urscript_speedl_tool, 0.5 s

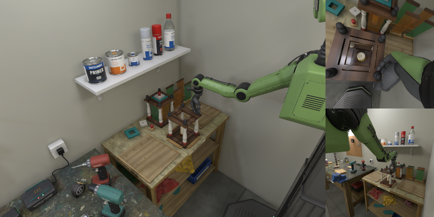R 198 830 1112, 21 82 -53, -27 57 78, 37, tips 15 21 124, 24 73 126, 6 73 125, -10 40 66. Base. Camera 1067, -3 58 81, 100 5 0

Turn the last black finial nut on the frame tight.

speedl(in_tool([0.007, -0.004, 0.002, -0.01, -1.21, -1.75]), a=5)
rq_move(156)
set_thumb([0.000, 0.000, 0.000])
set_index([0.000, 0.000, 0.000])
set_middle([0.000, 0.000, 0.000])
set_ring([0.000, 0.000, 0.000])
set_base([0.000, 0.000, 0.000])
